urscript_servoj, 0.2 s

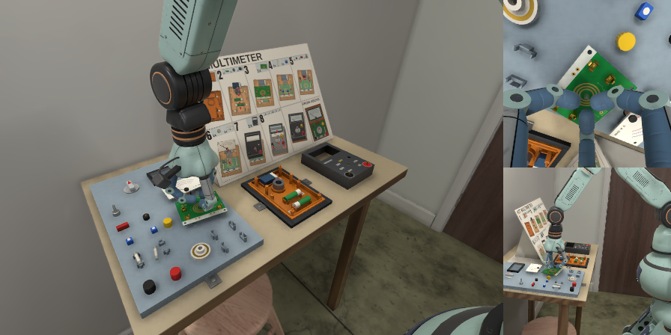R joints -16 40 103 -3 31 12, 467 143 26, 0 0 -100, 99 12 0, 13, tips 0 -17 132, 11 6 132, -12 6 132. Torso joints 290. Camera 33 255 399, 73 -40 -55, -49 -87 -1
servoj([-0.2833, 0.6908, 1.7912, -0.0602, 0.5430, 0.2147])
rq_move(233)
set_thumb([0.000, -0.017, 0.132])
set_index([0.011, 0.006, 0.132])
set_middle([-0.012, 0.006, 0.132])
set_torso([0.290])

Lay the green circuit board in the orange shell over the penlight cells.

rq_move(231)
set_thumb([0.000, -0.015, 0.133])
set_index([0.014, 0.007, 0.133])
set_middle([-0.012, 0.007, 0.133])
